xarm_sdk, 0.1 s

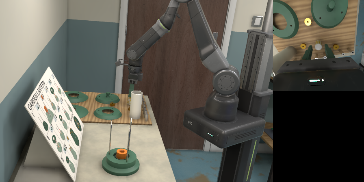R 307 -383 895, 5 -4 -100, -60 -80 0, 43. Base. Camera 1223 917 1478, -56 -76 -34, -82 56 9
arm.set_servo_cartesian([306.7, -382.9, 895.0, 180.0, -3.6, -37.1])
arm.set_gripper_position(328)
base.move(0.0, 0.0, 0.0)

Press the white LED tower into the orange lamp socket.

arm.set_servo_cartesian([307.2, -382.4, 881.3, 180.0, -4.0, -37.1])
base.move(-0.1, 0.1, 0.0)
